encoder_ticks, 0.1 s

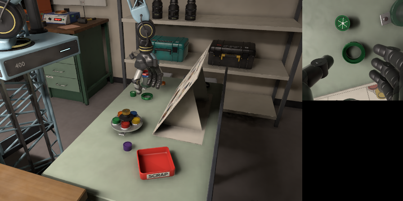R joints -50 40 -6 123 13 18 -46, 436 375 66, 0 0 -100, 20 98 0, 76, tips 0 -51 176, 30 48 178, 0 49 178, -30 48 178. Torso joints 628. Camera 960 -489 553, -44 76 -49, 87 50 -1
1476,2509,1977,3444,2201,2249,1529,76,0,-51,176,30,48,178,0,49,178,-30,48,178,628

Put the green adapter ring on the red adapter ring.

1478,2516,1979,3442,2202,2245,1529,73,0,-47,176,30,46,178,0,47,178,-30,46,178,628
